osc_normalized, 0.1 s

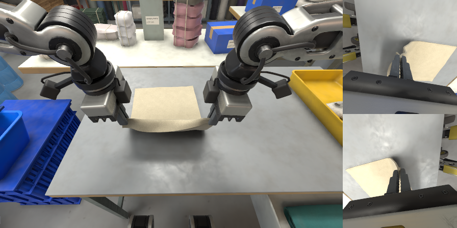R 358 -106 869, 10 8 -99, -99 0 -10, 6. L 357 123 870, 11 -8 -99, 99 1 11, 4. Base. Head 0 49. Camera 118 0 1160, 66 0 -75, 0 -100 0

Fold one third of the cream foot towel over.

[0.000, 0.000, 0.000, 0.000, 0.000, 0.000, 0.87, 0.000, 0.000, 0.000, 0.000, 0.000, 0.000, 0.97, 0.000, 0.000, 0.000, 0.000, 0.000]
